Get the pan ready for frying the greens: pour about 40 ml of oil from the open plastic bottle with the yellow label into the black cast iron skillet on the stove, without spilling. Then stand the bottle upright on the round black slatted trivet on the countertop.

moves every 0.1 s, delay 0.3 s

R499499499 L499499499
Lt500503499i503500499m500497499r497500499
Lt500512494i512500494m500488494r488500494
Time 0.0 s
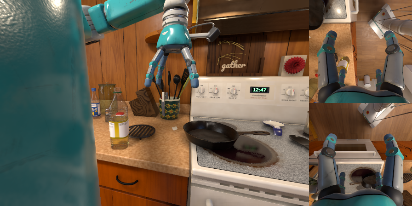C512 R573507274500600501451500587126t500427623i572500623m500572623r428500623e592464205 L514503332499600500549500413126t500573623i573500623m500427623r427500623e448461358

Lt500523485i523500485m500477485r477500485
Lt500527480i528500479m500472479r472500479
Lt500521482i523500480m500477480r477500480
hold
Lt500505494
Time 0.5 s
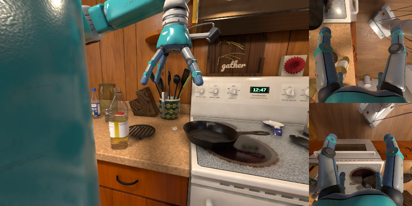C512 R572507274500600501451500587126t500427623i572500623m500572623r428500623e592464205 L514503331499600499549500413126t500589614i587500615m500413615r413500615e448461358

hold
hold
Le501504501
Le502511503
Le505516504
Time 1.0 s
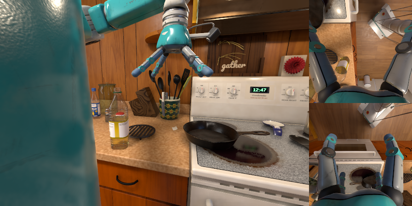C512 R573507274500600501451500587126t500427623i572500623m500572623r428500623e592464205 L514503331499600499549500413126t500605599i604500600m500396600r396500600e448461358

Le506517504
Le508517503
Le508519503
L499498500t500497504i495500505m500505505r505500505e507520503
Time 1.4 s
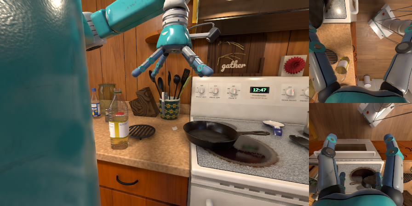C512 R573507274500600501451500587126t500427623i572500623m500572623r428500623e592464205 L514503332500600499549500413126t500605599i604500600m500396600r396500600e449465359

R499498500 L499497504499500498500t500488510i488500511m500512511r512500511e501514501
L499495510498499496500i489500509m500511509r511500509e492505499
L496492517497499494500t500489509i495500504m500505504r505500504e480499497
L493488523496499492500t500491506e470492494
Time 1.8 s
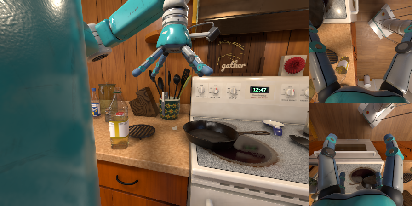C512 R573507274500600501451500587126t500427623i572500623m500572623r428500623e592464205 L514502332500600499549499413126t500603601i601500603m500399603r399500603e452472360

L490484530496500489500e458483489
L487481533496500487500t500503497i510500491m500490491r490500491e454478484
L486482528498501488500t500491505i492500505m500508505r508500505e463486485
L488486521499501490500t500499501i506500494m500494494r494500494e479508493
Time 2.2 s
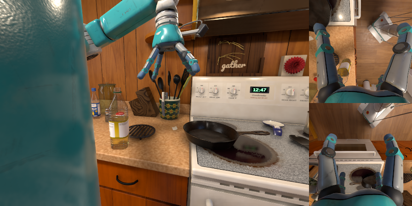C512 R572507274500600500451500587126t500427623i572500623m500572623r428500623e592464205 L513499340510599494550490414126t500589612i590500614m500410614r410500614e444473359

L488488519498501491500i496500501m500504501r504500501e486523498
L485488522497501490500t500500501i501500498m500499498r499500498e487528498
L477487528497500486500t500486507i486500509m500514509r514500509e486538497
L468487532497499483500t500501500i498500501m500502501r502500501e486546494
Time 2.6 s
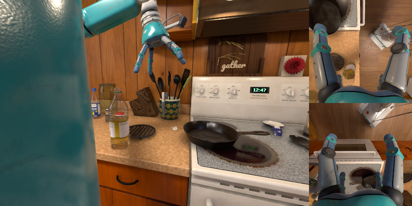C512 R573507274500600501451500587126t500427623i572500623m500572623r428500623e592464205 L509492352527596490546478414126t500585615i591500613m500409613r409500613e429469354

L461490534497499483500t500496502i492500504m500508504r508500504e486544491
L458496533497499483500t500508496i502500498m500498498r498500498e489543489
L457502530496498483500t500504497
L455507527496497483500m500496498
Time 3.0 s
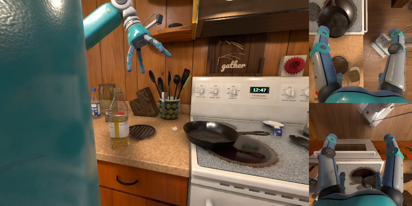C512 R572507274500600501451500587126t500427623i572500623m500572623r428500623e592464205 L498487365547587485539464415126t500581618i585500616m500415616r415500616e423485352

L454513524497497483500
L454518521497498483500i501500499r499500499
L456524518496498483500
L459530515496497483500
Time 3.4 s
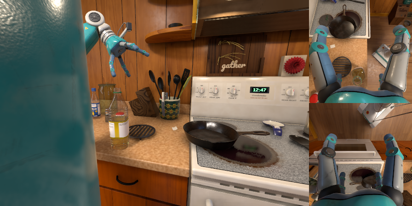C512 R572507274500600501451500587126t500427623i572500623m500572623r428500623e592464205 L479488378569570483531450419126t500586614i586500615m500413615r414500615e418503347

L462535511497497484500
L465539508497497483500
L470543505497497483500
L474547502497497484500e497522480
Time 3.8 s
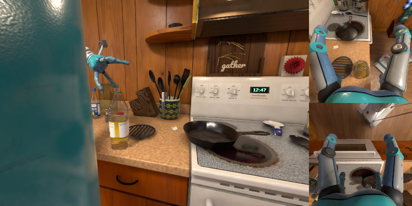C512 R572507274500600501451500587126t500427623i572500623m500572623r428500623e592464205 L460499386585549483520439423126t500587614i587500614m500413614r413500614e415516339

L478549499497496484500e490516477
L482548496498496485500e486511477
L486546494498495487500e487508479
L490541494499495489500e491506484
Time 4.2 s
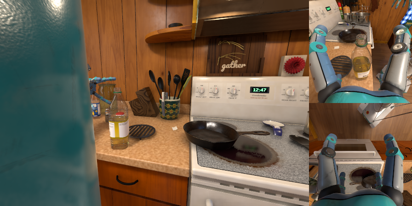C512 R572507274500600501451500587126t500427623i572500623m500572623r428500623e592464205 L448518388596525485506432427126t500587614i587500614m500413614r413500614e414527330

L493534494499496492500e495504489
L495527494499497494500e498504493
L497519495499497496500
L498511496500498498500
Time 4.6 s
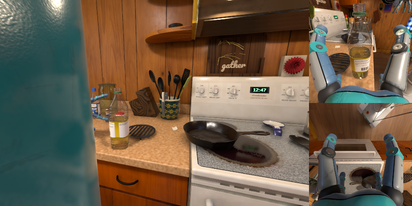C512 R573507274500600501451500587126t500427623i572500623m500572623r428500623e592464205 L442537386599506492498430429126t500587614i587500614m500413614r413500614e409531322

L499504498
hold
L500499500
hold
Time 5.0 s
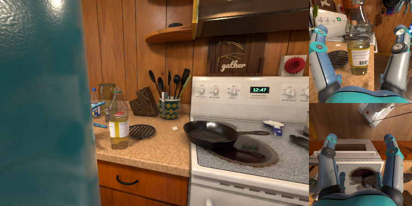C512 R572507274500600501451500587126t500427623i572500623m500572623r428500623e592464205 L441545384600500495497429429126t500587614i587500614m500413614r413500614e409533319

L501499500t500496503i496500503m500507504r504500503
L504500501
L508502502500500499500t500496503i496500503m500507504r504500503
L513503503t500496503i496500503m500504503r504500503
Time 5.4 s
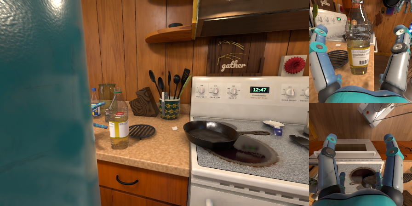C512 R572507274500600501451500587126t500427623i572500623m500572623r428500623e592464205 L441545384600500495497429429126t500587614i587500614m500413614r413500614e409533319

L518503504500500500500t500496503i496500503r504500503
L523503503t500495502i492500504m500507503r508500504
L525502501t500500499i499500501m500501501r501500501
L523500500t500496501i493500503m500508503r507500503
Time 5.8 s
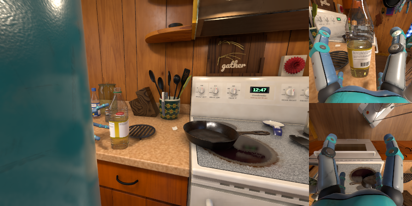C512 R572507274500600501451500587126t500427623i572500623m500572623r428500623e592464205 L445546386600500495496429429126t500581618i582500617m500420619r418500617e411534320

L519500500t500503499i501500500m500497499r499500500
L514499500t500499501i495500502m500504502r505500502
L509499499t500501500i503500499m500496498r497500499
hold
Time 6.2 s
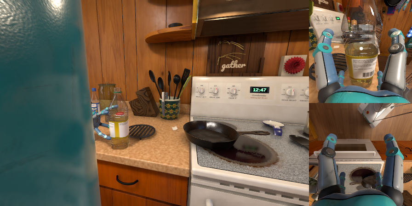C512 R572507274500600501451500587126t500427623i572500623m500572623r428500623e592464205 L456548386600500495496429429126t500578619i577500620m500425621r423500620e415537319

hold
Lt500501500
hold
hold
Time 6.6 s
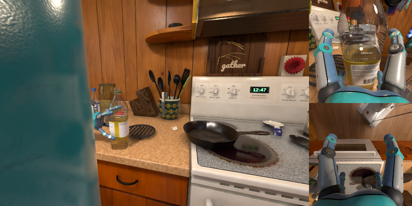C512 R572507274500600501451500587126t500427623i572500623m500572623r428500623e592464205 L459548386600500495497429429126t500579619i578500620m500422620r422500620e416539318

hold
L499498500
L499497500
hold
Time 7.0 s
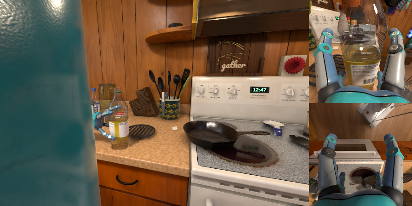C512 R572507274500600501451500587126t500427623i572500623m500572623r428500623e592464205 L459548386600500495496429429126t500580619i579500620m500421619r421500620e416539318

hold
Lt500497502i497500502r503500502
Lt500493503i493500503m500504502r507500503
Lt500494503i493500503r507500503
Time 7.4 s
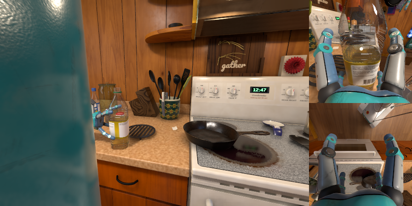C512 R572507274500600501451500587126t500427623i572500623m500572623r428500623e592464205 L459547386600500495496429429126t500580619i579500620m500421619r421500620e416539318

Li493500502r507500502
Lm500503502
Lt500499501i494500501r506500501
Lt500498500i495500500m500503502r505500500
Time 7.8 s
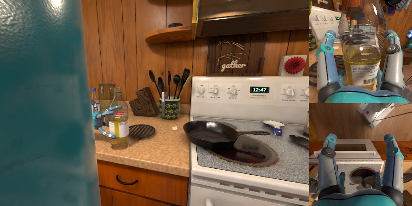C512 R572507274500600501451500587126t500427623i572500623m500572623r428500623e592464205 L459547386600500495496429429126t500574622i573500622m500424621r427500622e416539318

Lt500496500i495500500m500504501r505500500
Lt500496500i496500500m500504501r502500500
Lt500495500i496500500m500506501r499500500
Lt500495500i496500500m500505500
Li496500500m500505500
Lt500501500i496500500m500504500
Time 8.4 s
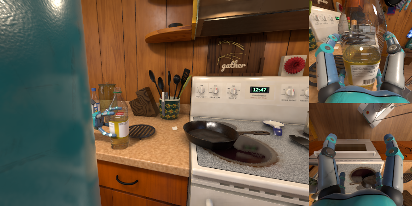C512 R572507274500600501451500587126t500427623i572500623m500572623r428500623e592464205 L459547386600500495496429429126t500569623i565500623m500429623r433500623e416539318

Li496500500m500504500
Li496500500m500504500
Li495500500m500504500
Li501500500m500504500
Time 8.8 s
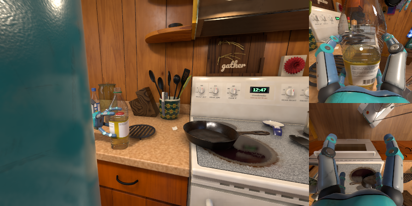C512 R572507274500600501451500587126t500427623i572500623m500572623r428500623e592464205 L459547386600500495496429429119t500567623i560500623m500435623r432500623e416539318

Li501500500m500504500
Lm500504500
Lm500504500
Lt500498501i499500500m500501500r502500501
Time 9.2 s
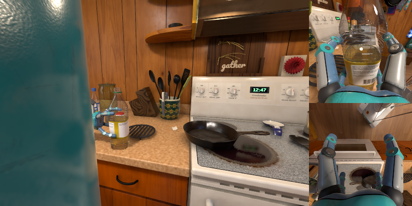C512 R572507274500600501451500587126t500427623i572500623m500572623r428500623e592464205 L459547386600500495496429429116t500569623i558500623m500440623r432500623e416539318

Lt500488502i488500501m500511501r513500503
Lt500480502i477500500m500522500r525500503
Lt500476502i470500498m500530498r532500502
hold
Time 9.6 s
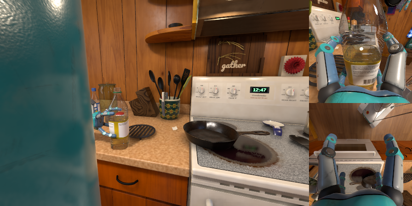C512 R572507274500600501451500587126t500427623i572500623m500572623r428500623e592464205 L459547386600500495496429429114t500569623i559500623m500442623r432500623e416539318

Lr529500502
hold
hold
hold
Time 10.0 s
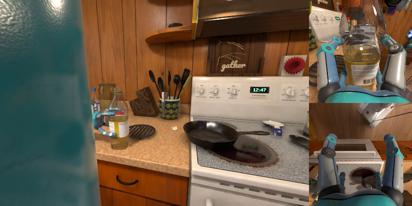C512 R572507274500600501451500587126t500427623i572500623m500572623r428500623e592464205 L459547386600500495496429429104t500564624i554500624m500446624r436500624e416539318

L500496500
L500491500
L501485500
L502479499
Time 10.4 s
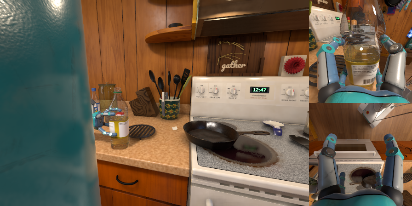C512 R572507274500600501451500587126t500427623i572500623m500572623r428500623e592464205 L459547386600500495496429429102t500563624i554500624m500447624r437500624e416539318

L503477499
L504479500
L505484501
L505489501
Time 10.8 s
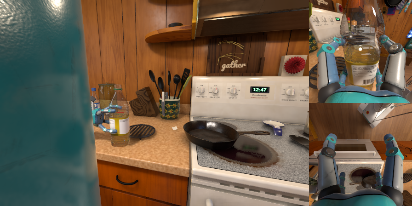C512 R572507274500600500451500587126t500427623i572500623m500572623r428500623e592464205 L460543386600500495497429429102t500562624i553500624m500447624r438500624e415538317

L503493499
hold
L499497499
Li474499498r526499501
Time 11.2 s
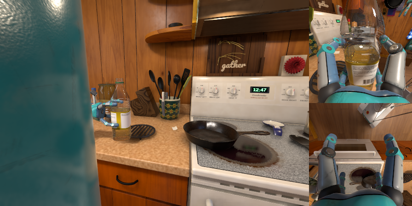C512 R572507274500600500451500587126t500427623i572500623m500572623r428500623e592464205 L462537386600500495497429429102t500562624i553500624m500447624r438500625e414538317

hold
Lt500483501i474499498r526499501
Li474499498r526499501
Li474498498r526499501
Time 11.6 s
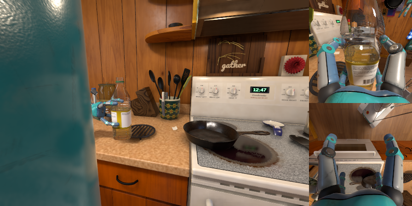C512 R572507274500600500451500587126t500427623i572500623m500572623r428500623e592464205 L462536386600500495497429429102t500562624i553500624m500447624r438500625e414538317

Li475498498r526498501
L503497501501498499500i475498498r525498501
L507497503502497499500i475498498r525498501
L512496505503495500500i474498498r525498501
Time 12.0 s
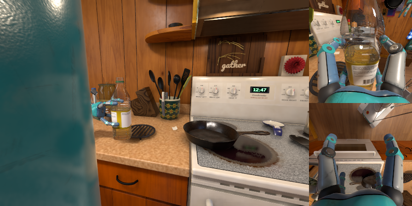C512 R572507274500600500451500587126t500427623i572500623m500572623r428500623e592464205 L462536386600500495497429429101t500562624i553500624m500447624r438500624e414538317

L516496507505494500500i474498498r525498501
L521497509507492500500i475498498m501526498r525498501
L525497511509490500500i475498498m501526498r525498501
L530496513511489501500i475498498m501526498r525498501
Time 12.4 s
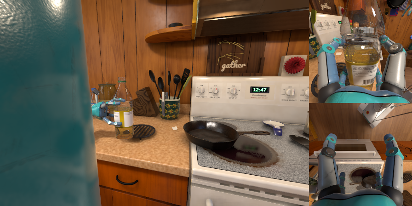C512 R572507274500600500451500587126t500427623i572500623m500572623r428500623e592464205 L465536388600500500500431427101t500562624i553500624m500447624r438500624e415539316

L533497515513489502500i474498498r525498501e523512499
L535498516514489502500i474498498m501525498r525498501e527512501
R500499499 L536498517515489503500i474497498m501525498r525497501
L536498516515489504500i475497498m501525498r525497501
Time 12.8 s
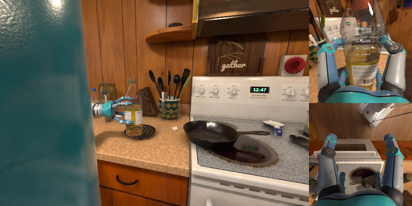C512 R572507274500600500451500587126t500427623i572500623m500572623r428500623e592464205 L476536393599500514511441420101t500562624i553500624m500447624r438500624e421543314

L535499516515490504500i475497498m501525498r525497501
L534499516515490505500i475497498m501525498r525497501
L533500515515490506500i475497498m501525498r525497501
L533500514515490507500i475497498m501525498r525497501
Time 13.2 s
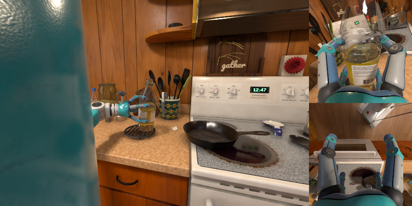C512 R573507274500600500451500587126t500427623i572500623m500572623r428500623e592464204 L491536401595500530528461412101t500562624i553500624m500448624r438500624e432548315

L532500514515490507500i475497498m501525498r525497501
L530500514515491507500i475497498m501525498r525497501e528503503
L529501513515491508500i475497498m501525498r525497501e527502503
L528501512514491509500i475497498r525497501e524500503
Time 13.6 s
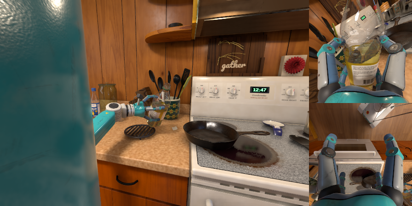C512 R573507274500600500451500587126t500427623i572500623m500572623r428500623e592464204 L506538409590500544543484411101t500562624i553500624m500448624r438500624e442550316

L527500511514491510500i475497498r525497501e523498503
L525501510514491510500i475497498r526497501e522498503
L523502510513492510500i475497498r525497501e516497505
L521503510513492511500i475497498r525497501e509495508
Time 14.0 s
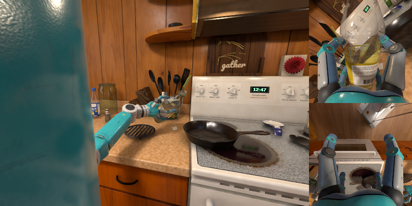C512 R573507274500600500451500587126t500427623i572500623m500572623r428500623e591464204 L519539416583500556556508418101t500562624i553500624m500448624r438500624e454551318

L519501509513492511500i475497498r525497501e508495508
L516501507511493510500i475497498m500524498r525497501e507496507
L514500505510494509500i475497498r525497501e506496506
L510500504508495508500i475497498r525497502e505496504
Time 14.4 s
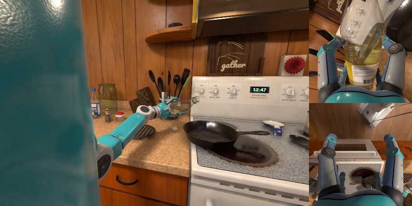C512 R573507274500600500451500587126t500427623i572500623m500572623r428500623e591464204 L530542421575500566563533429101t500562624i552500624m500448624r438500624e461549320

L507499503506496506500i475497498r525497502e506497503
L504498501505497504500i475497498r525497502e504498502
L502498500504498503500i475497498r525497501e502499501
L501497499502499502500t500476499i471500495m500529495r532500498
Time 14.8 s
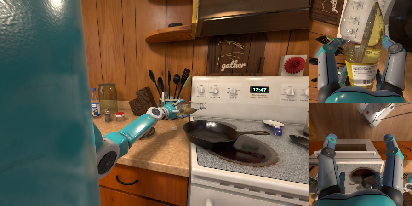C512 R573507274500600500451500587126t500427623i572500623m500572623r428500623e591464204 L536544424568500573563551441101t500562624i552500624m500448624r438500624e464547323

L500497499
L499496499501500501500
Lt500476500i470500495m500529495r533500499
L499496499501500500500
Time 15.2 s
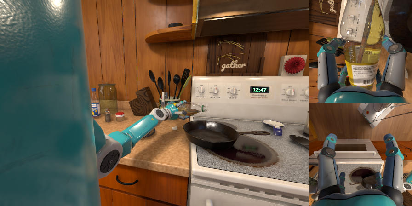C512 R573507274500600500451500587126t500427623i572500623m500572623r428500623e591464204 L537545425566500576562556446100t500562623i552500624m500448624r438500624e466547323

hold
hold
hold
hold
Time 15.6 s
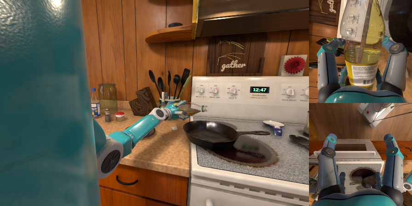C512 R573507274500600500451500587126t500427623i572500623m500572623r428500623e592464204 L538545425565500576562557446099t500561623i552500624m500449624r438500623e466547323

L499496498
L499495498
hold
hold
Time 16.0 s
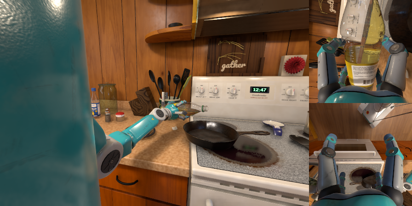C512 R573507274500600500451500587126t500427623i572500623m500572623r428500623e591464204 L538545425565500576562557446099t500561623i552500624m500449624r438500623e466547323

hold
hold
hold
hold
